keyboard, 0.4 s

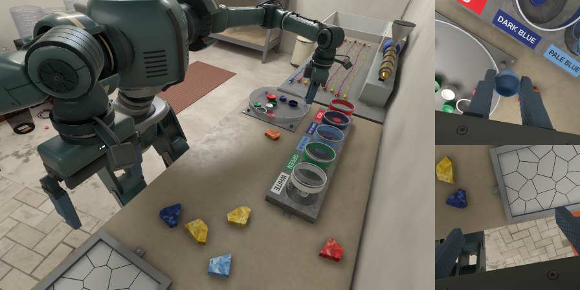R -148 329 266, 0 100 0, -52 0 -85, 110. L 359 444 821, -1 100 0, -22 0 -97, 29. Base. Camera 585, 5 64 77, 100 -7 0

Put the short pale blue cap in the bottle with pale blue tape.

L> d25 r7 s88 q4 x4
